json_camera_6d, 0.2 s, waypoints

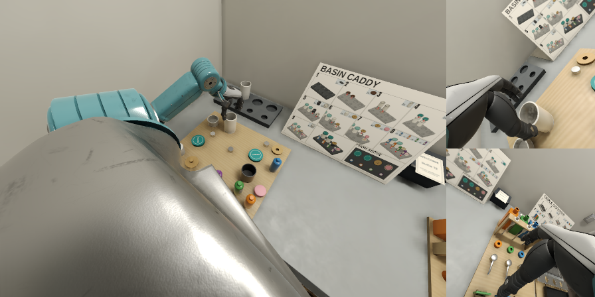R 536 319 189, 1 57 82, 83 -47 31, 96, tips 15 -12 123, 21 106 124, 4 106 125. L 35 -149 619, 0 57 82, -72 57 -39, 66, tips 15 -6 125, 21 -87 126, 4 -87 125. Base. Camera 538, 0 -57 -82
{"right": {"position": [0.536, 0.319, 0.189], "rotation": [-0.564, -0.678, 0.471, 0.825, -0.470, 0.312], "gripper": 0.096, "thumb": [0.015, -0.012, 0.123], "index": [0.021, 0.106, 0.124], "middle": [0.004, 0.106, 0.125]}, "left": {"position": [0.035, -0.149, 0.619], "rotation": [0.690, 0.597, -0.409, -0.723, 0.569, -0.391], "gripper": 0.066, "thumb": [0.015, -0.006, 0.125], "index": [0.021, -0.087, 0.126], "middle": [0.004, -0.087, 0.125]}, "base": [0.000, 0.000, 0.000]}

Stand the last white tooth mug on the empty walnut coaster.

{"right": {"position": [0.535, 0.319, 0.189], "rotation": [-0.564, -0.678, 0.471, 0.825, -0.470, 0.312], "gripper": 0.096, "thumb": [0.015, -0.012, 0.123], "index": [0.021, 0.106, 0.124], "middle": [0.004, 0.106, 0.125]}, "left": {"position": [0.034, -0.138, 0.632], "rotation": [0.687, 0.600, -0.410, -0.727, 0.568, -0.386], "gripper": 0.064, "thumb": [0.015, -0.008, 0.125], "index": [0.021, -0.086, 0.126], "middle": [0.004, -0.084, 0.125]}, "base": [0.000, 0.000, 0.000]}
